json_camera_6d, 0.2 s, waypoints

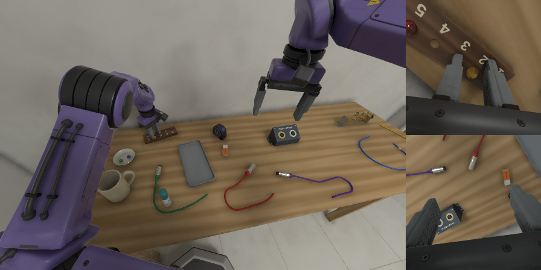R 194 -61 390, 0 69 72, -98 -15 14, 94. L -238 -9 732, 0 69 72, -58 59 -57, 30. Base. Camera 552, 0 -69 -72
{"right": {"position": [0.194, -0.061, 0.390], "rotation": [-0.209, 0.704, -0.679, -0.978, -0.151, 0.145], "gripper": 0.094}, "left": {"position": [-0.238, -0.009, 0.732], "rotation": [0.818, 0.413, -0.401, -0.576, 0.589, -0.567], "gripper": 0.030}, "base": [0.000, 0.000, 0.000]}

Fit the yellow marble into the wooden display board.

{"right": {"position": [0.194, -0.061, 0.389], "rotation": [-0.209, 0.704, -0.678, -0.978, -0.151, 0.145], "gripper": 0.094}, "left": {"position": [-0.238, -0.037, 0.668], "rotation": [0.818, 0.413, -0.401, -0.575, 0.589, -0.567], "gripper": 0.030}, "base": [0.000, 0.000, 0.000]}
